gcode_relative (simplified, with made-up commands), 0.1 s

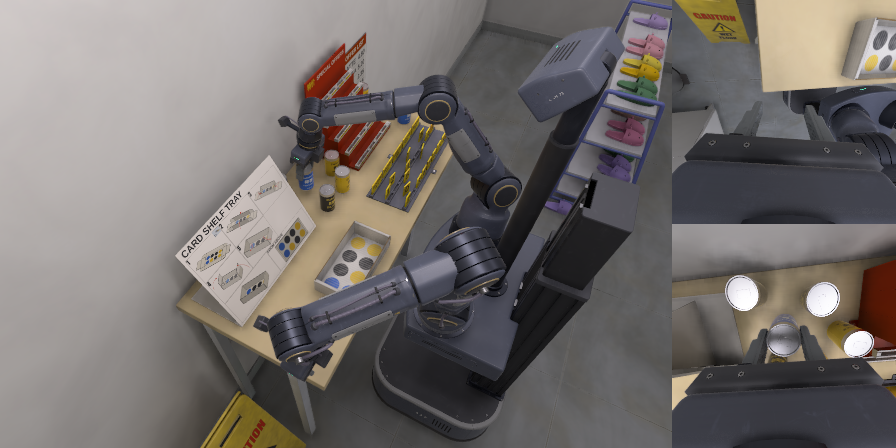R 578 -10 920, 18 0 -98, -1 -100 0, 45. L 250 475 959, -1 -26 -97, -6 -96 26, 60. Base. Camera 35 755 1851, 31 -53 -79, -88 -48 -2

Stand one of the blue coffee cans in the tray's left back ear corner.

T1 G91 G1 X-2.5 Y2.9 Z19.5 A0.0 B0.2 C0.2 S34.8
